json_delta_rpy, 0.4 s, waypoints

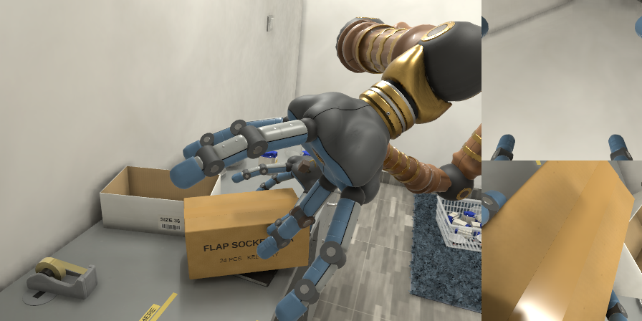R 676 104 154, 67 39 -64, 51 -86 0, 156, tips 0 -89 180, 116 0 177, 0 87 179, -145 0 158. L 551 604 438, 65 50 -57, -14 -66 -74, 195, tips 0 110 179, 110 0 179, 0 -110 179, -110 0 179. Camera 409 954 669, 34 -85 -40, -92 -38 3

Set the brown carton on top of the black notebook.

{"right": {"position": {"x": -0.2, "y": 3.7, "z": -18.0}, "rotation": {"roll": 0.6, "pitch": -1.4, "yaw": -1.5}, "grip": 0.72, "thumb": {"thumb_x": 0.0, "thumb_y": 29.2, "thumb_z": -1.0}, "index": {"index_x": -0.1, "index_y": 0.0, "index_z": 0.1}, "middle": {"middle_x": 3.3, "middle_y": -46.0, "middle_z": -5.1}, "ring": {"ring_x": 9.8, "ring_y": -0.7, "ring_z": 7.5}}, "left": {"position": {"x": -1.0, "y": -0.4, "z": 0.5}, "rotation": {"roll": 0.1, "pitch": 0.0, "yaw": 0.0}, "middle": {"middle_x": 0.0, "middle_y": -0.1, "middle_z": 0.0}}}
